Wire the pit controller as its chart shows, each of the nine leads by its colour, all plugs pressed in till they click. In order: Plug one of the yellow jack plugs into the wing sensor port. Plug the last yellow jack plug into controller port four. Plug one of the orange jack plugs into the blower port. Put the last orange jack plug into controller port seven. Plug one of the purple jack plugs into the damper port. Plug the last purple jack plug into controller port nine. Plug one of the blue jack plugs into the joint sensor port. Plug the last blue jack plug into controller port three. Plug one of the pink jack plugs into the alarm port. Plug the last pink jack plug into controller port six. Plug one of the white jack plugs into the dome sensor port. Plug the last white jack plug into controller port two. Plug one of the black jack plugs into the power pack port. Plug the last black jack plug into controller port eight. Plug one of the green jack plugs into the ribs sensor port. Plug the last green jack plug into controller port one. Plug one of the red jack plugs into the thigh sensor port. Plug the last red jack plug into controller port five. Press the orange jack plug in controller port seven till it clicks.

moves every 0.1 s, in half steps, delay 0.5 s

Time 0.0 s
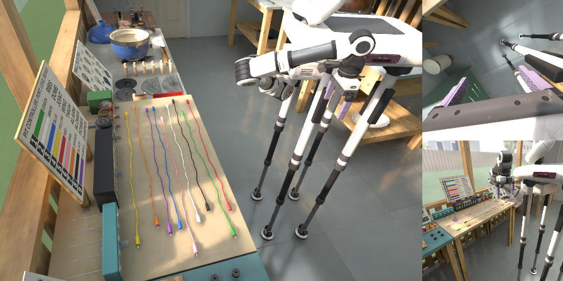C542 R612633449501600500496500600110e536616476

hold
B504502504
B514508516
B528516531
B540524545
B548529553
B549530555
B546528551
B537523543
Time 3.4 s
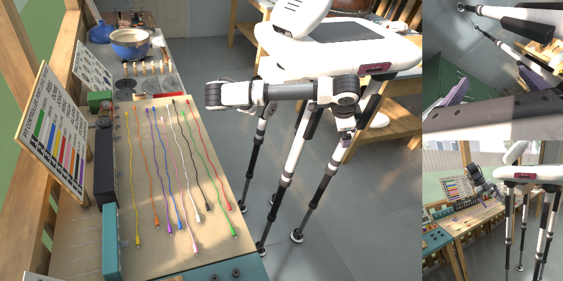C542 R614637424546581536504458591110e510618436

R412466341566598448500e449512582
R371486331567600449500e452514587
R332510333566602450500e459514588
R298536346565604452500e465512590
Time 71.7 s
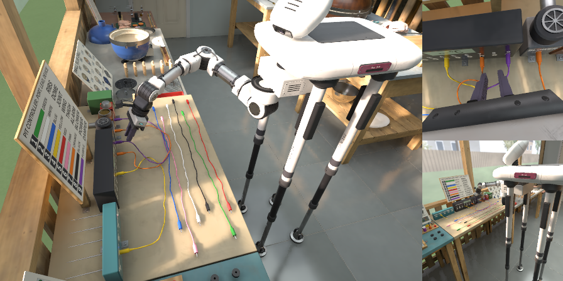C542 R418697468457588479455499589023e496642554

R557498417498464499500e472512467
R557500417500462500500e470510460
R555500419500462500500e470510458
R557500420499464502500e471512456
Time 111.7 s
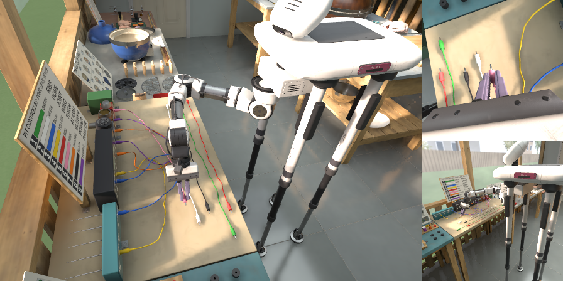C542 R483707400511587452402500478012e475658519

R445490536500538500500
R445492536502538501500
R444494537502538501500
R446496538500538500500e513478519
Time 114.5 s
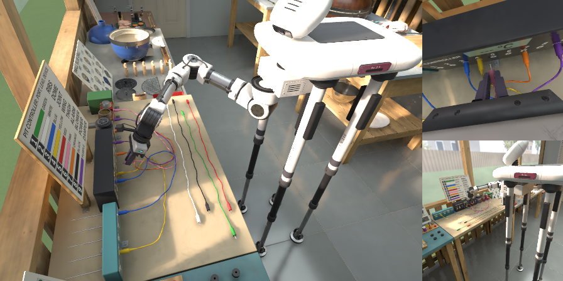C542 R422704442453587486471500596012e483643534

R477506497
R475500493
R476500491
R472498490
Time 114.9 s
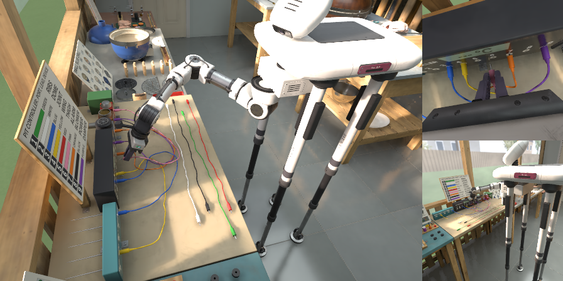C542 R418708451453587486471500596012e485647540

R471500492
R475500493
R481498495
hold
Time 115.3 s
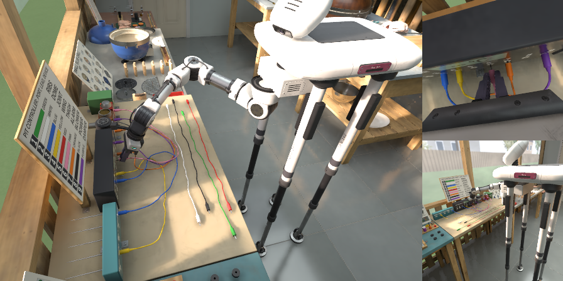C542 R413710451453587486471500596012e484648538

hold
R494498498499500504500
R502498501499500502500
R504498501
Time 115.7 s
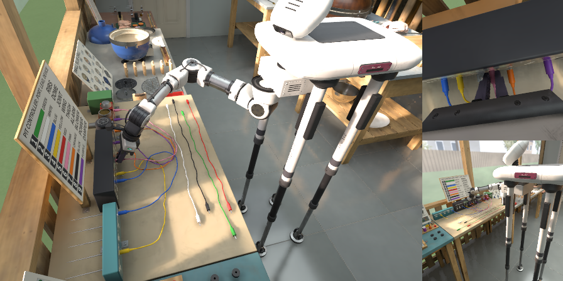C542 R410710450455588486471500596012e482649535

hold
hold
R504498501501500498511
hold
hold
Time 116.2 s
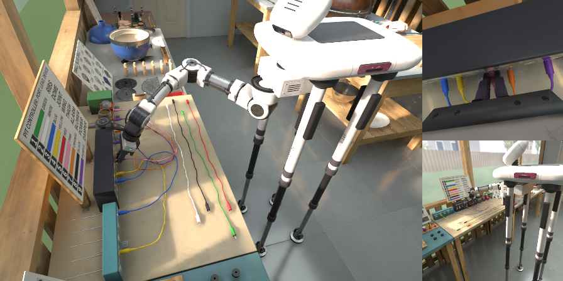C542 R410710450455588486471500596012e482649535

hold
R502498501
R512480504e508484509
R526458506500498500500e514470514
R544442502500494500500e521464522
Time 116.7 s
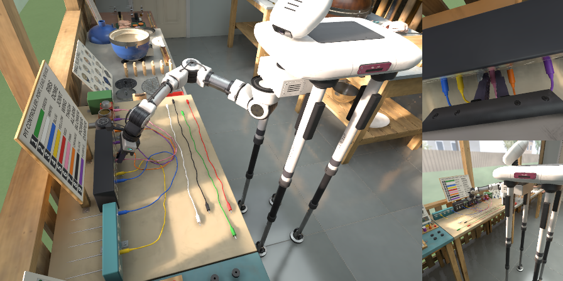C542 R410710450455588487471500596021e482649535

R559442491500488500500e522466523
R565460470500476500500e516478515
R567482452500466500500e505494504
R568498442500460500500e498504499
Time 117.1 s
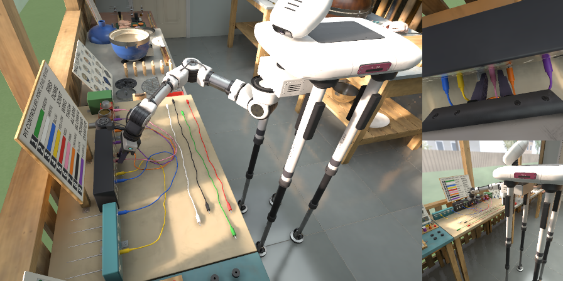C542 R412708450455588487471500596023e483648536

R568500439499460502500e495506496
R566500440499460502500e493506492
R568500442498462499500
R568500442498462499500
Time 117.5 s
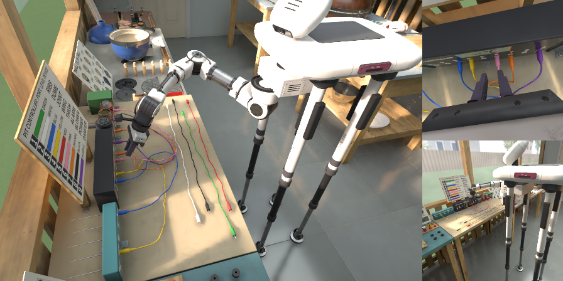C542 R421698449455588484465500594023e487641540

R568498442500460500500
R569498440500460500500e485508477
R568500442500460500500e485506475
R569500443497462500500e484510472
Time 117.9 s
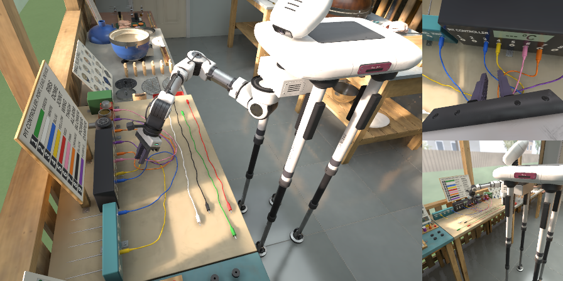C542 R437697436462587470438499578023e486642540

R568500445497462500500e484510472
R569498443498460499500
R569500443500460500500
R569504443500462500500
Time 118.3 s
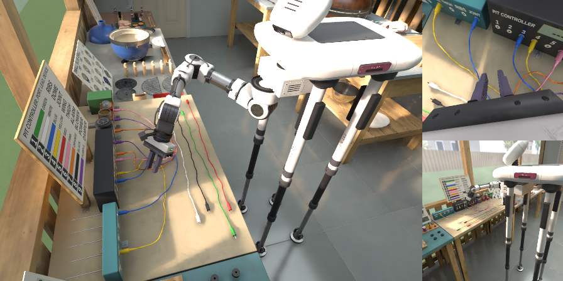C542 R451697424472588461418500558023e483644536

R568508445498462499500
R567516446498462499500e481520451
R566524448497462500500e483518448
R564534449499464502500
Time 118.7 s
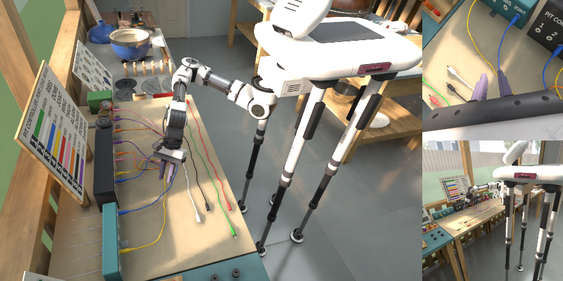C542 R466697412484587454405500533023e480646529

R562540452500466500500
R551538462498472499500
R535532472498480499500
R520518485500490500500
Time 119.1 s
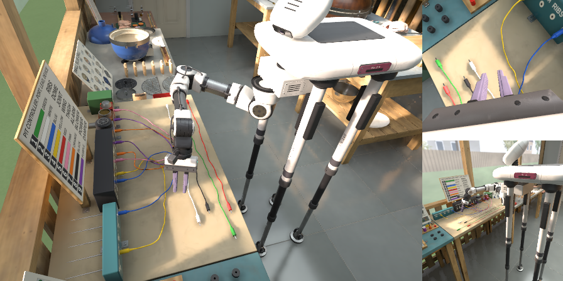C542 R480699400498587451400500505023e476650519

R507506495500496500500
hold
hold
R502518494500498500500
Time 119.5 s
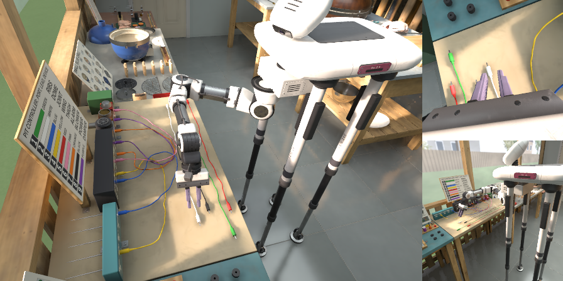C542 R493706390510587451402500481023e473656508

R505538491e499510486
R505542491502498501500e497516487
R503534497e498514496
R501530498500498500500e496516499
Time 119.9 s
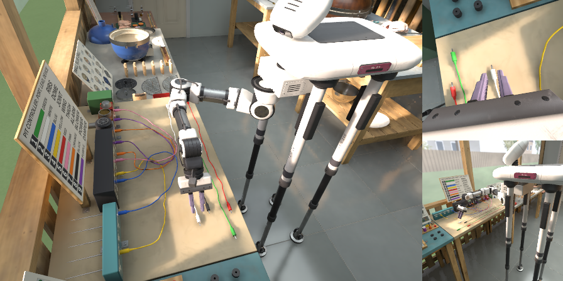C542 R495709388512587451403500476023e472658506

R500530500e499516502
R498518499e500510500
hold
hold
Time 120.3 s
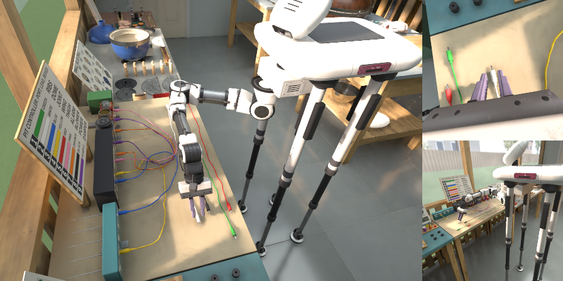C542 R496715387512587452403500475023e472660504

hold
R500500503
R499500504500500500477
hold
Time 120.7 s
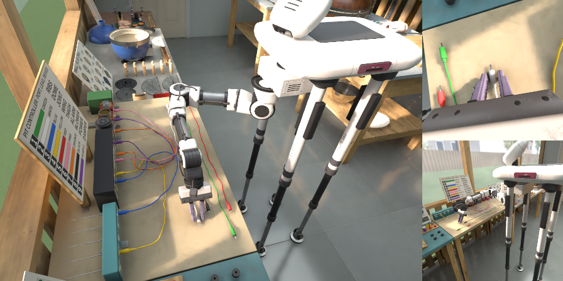C542 R496720387513587452403500474023e472663504

hold
R500500500
hold
hold
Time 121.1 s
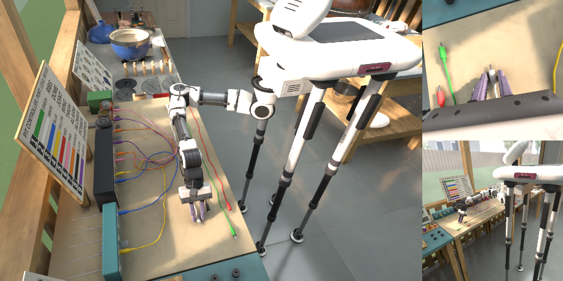C542 R496720387513587452403500474023e472663504

R500496500500502500500
R495478496500504500500
R492458494500508500500
R488442490500510500500e501466493
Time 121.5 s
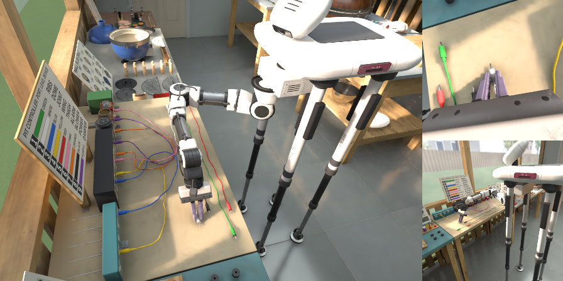C542 R496720387513587452403500474011e472663504

R484436487500514500500e502456491
R477436481500520500500
R470444476500526500500
R464458471500530500500
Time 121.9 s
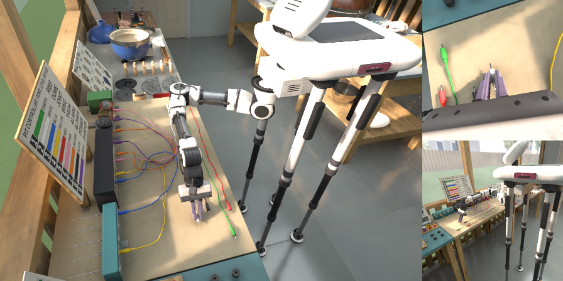C542 R495717387512587452403500476011e472663504

R460470470500534500500
R458478469500538500500e504468467
R457482468500538500500e505466465
R458486466500538500500
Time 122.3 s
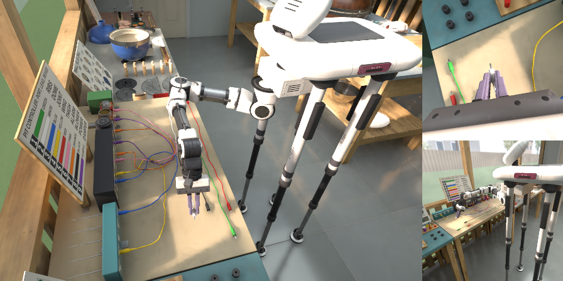C542 R491704384506587451401500488011e472655502

R458488469500538500500
R458490469499538502500
R458494469499536502500
R458498469500536500500e509482451
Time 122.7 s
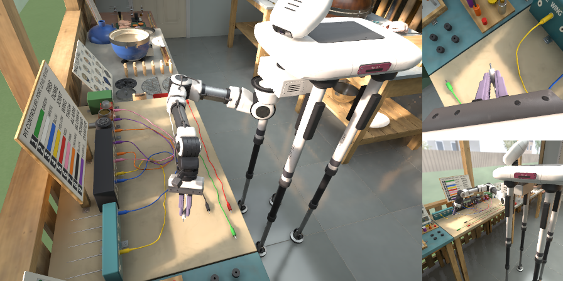C542 R483698377494587451401501514011e473648497

R458500469502538501500
R460500470502538501500
R460500470500538500500
R459504472500536500500
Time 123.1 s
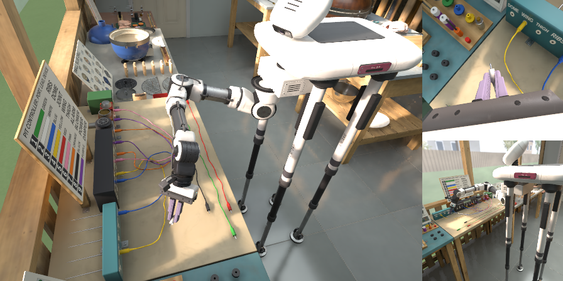C542 R474696371481587454408501540011e474644488

R459506472500536500500
R463510473499534502500e514500447
R466514475499532502500e516500449
R468516476502532501500
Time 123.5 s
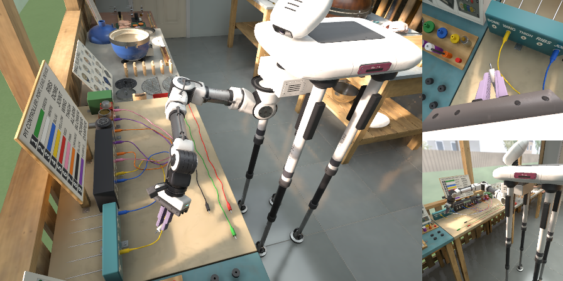C542 R466695364469587462422500563011e476641478

R468518476500532500500
R466520475500530500500
R468520476500530500500
R475516480500524500500
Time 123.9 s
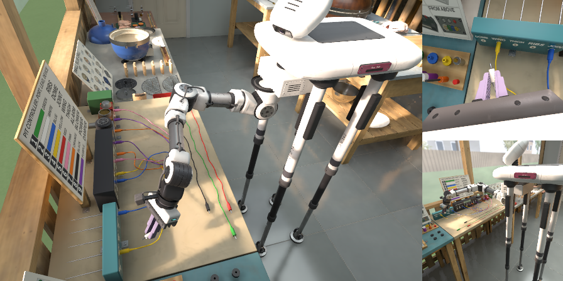C542 R458697358460587470441500580011e478642467

R481512485499518502500
R488506493500510503500
hold
R500500500500500500500
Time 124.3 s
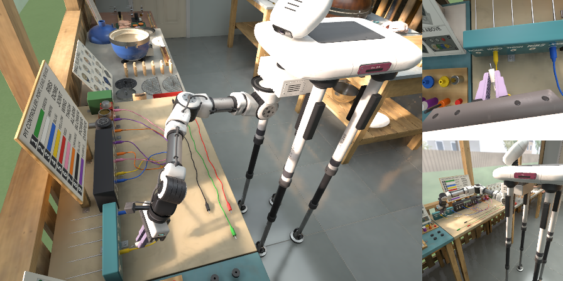C542 R451701353455587480460500592011e482644456

hold
R501500498
R504506488
R507512475
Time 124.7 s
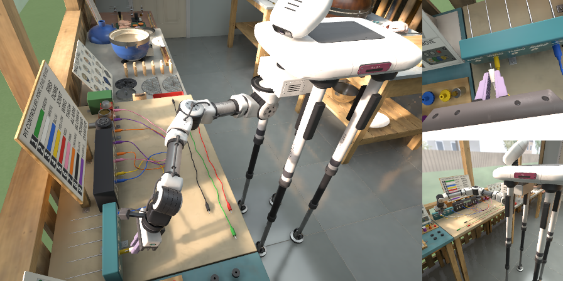C542 R447703351452587486471500596011e485648449

R506518467e520512462
R502522466e522516464
R499524473e518516468
R494522479
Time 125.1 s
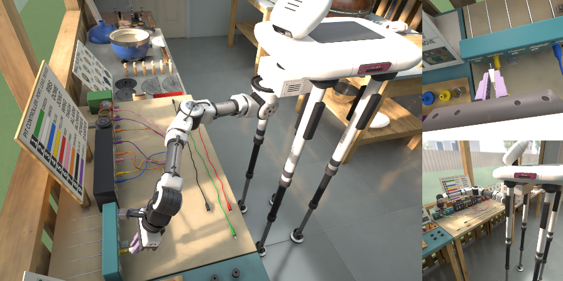C542 R448703350453587485471500596011e485648449

R486514486
R478506492
R475500493
R474498491
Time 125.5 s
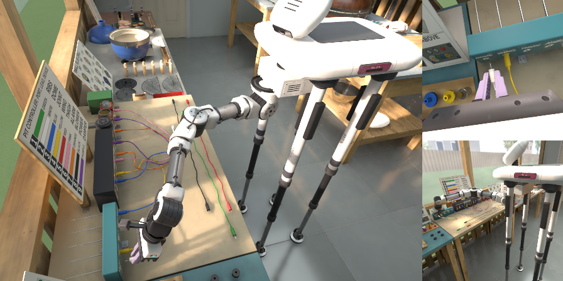C542 R449706345453587486471500596011e489650442

R472498490
R471500492
R474500491
hold
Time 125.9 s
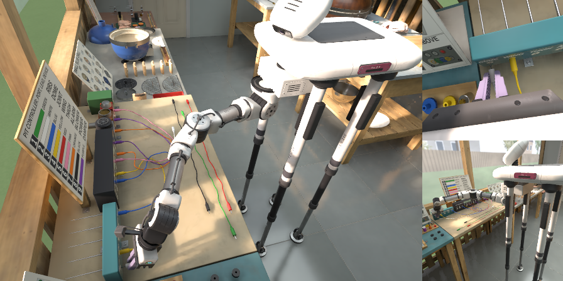C542 R445709341453587486471500596011e492653438

hold
R494498498497498503500
R502498501497498500500
R504498501
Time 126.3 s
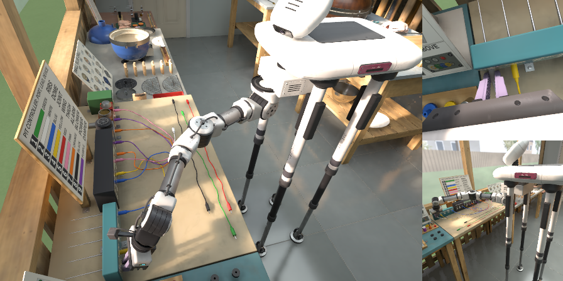C542 R442709340455588487471500596011e495656435

R504498501500500500500
hold
hold
R503498503500500500512
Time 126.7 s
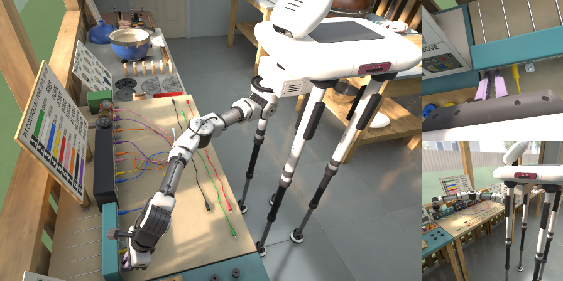C542 R442710340455588487471500596011e495656434

hold
hold
hold
R502496501
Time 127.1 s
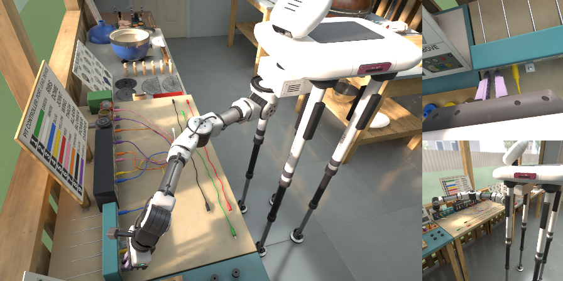C542 R442710340454588486471500596011e494656435

R512482502
R524462509
R534444525500504500500e482454532
R537440543500508500500e475446547
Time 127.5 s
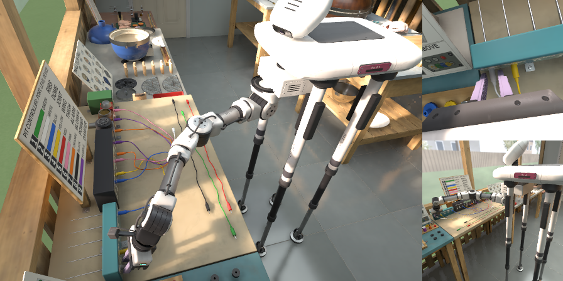C542 R443709341454588486471500596023e494655436

R526458573501516498500e467450563
R516482598501524498500e460462581
R506496613500530500500e461468587
R505500615500532500500e466474586
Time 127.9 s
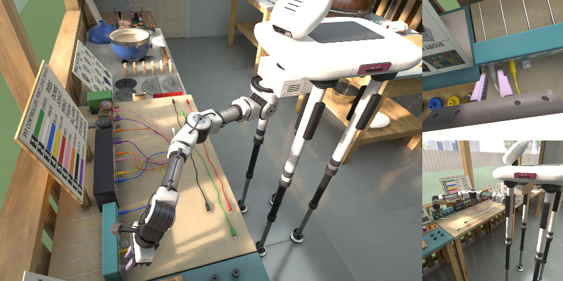C542 R446704342454588486471500596023e493653437

R504500616501532498500e473474584
R505502615501532498500e479476580
R505502615501532498500e483476581
R505502615501530498500e486482581
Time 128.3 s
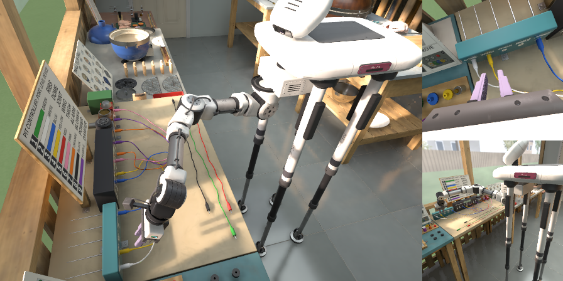C542 R450697355453588491481500598023e486643450

R505500617501530498500e490482582
R506500616501532498500e489498584
R505500615502532501500e489512584
R505502615502532501500e493510585
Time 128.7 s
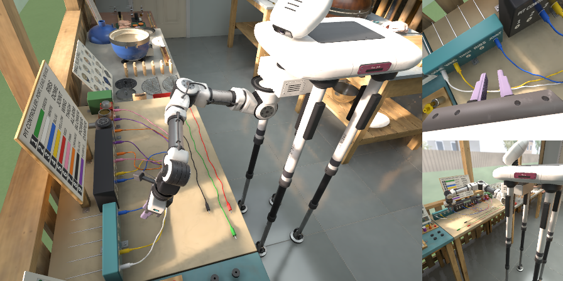C542 R451697382452587502506501600023e479637468

R505502615501532498500e502496584
R505500615501532498500e509488584
R505500615500530500500e514490584
R508500614500530500500e519492585
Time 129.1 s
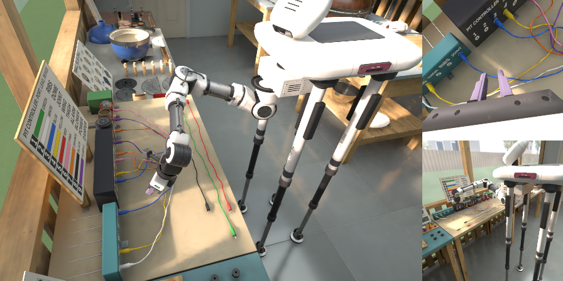C542 R453697405453588513528501596023e477634485

R508500614501532498500e523492583
R508500614503532500500e527492581
R506500613503530500500e531492582
R506500613500530500500e537494581
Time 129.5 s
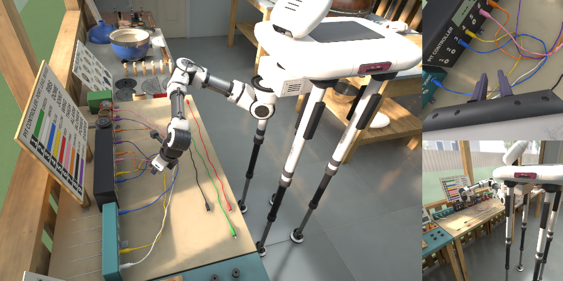C542 R453697426457587522545501589023e477634503

R506500613500530500500e543494584
R507500612501530498500e547494579
R507502612503532500500e549496573
R509508610503532500500e552498573
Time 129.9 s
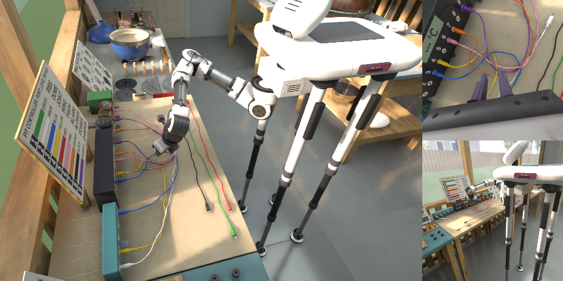C542 R455697453463587532566500575023e481632521

R508516607500530500500e553504568
R507524603500528500500e552510563
R507534596500526500500e547516553
R508540586503524500500
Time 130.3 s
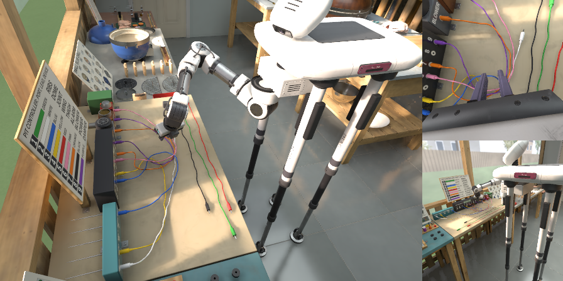C542 R456697476471587539580500559023e490631539

R506538566503518500500
R503532547500512500500
R501518524
R501504508500502500500
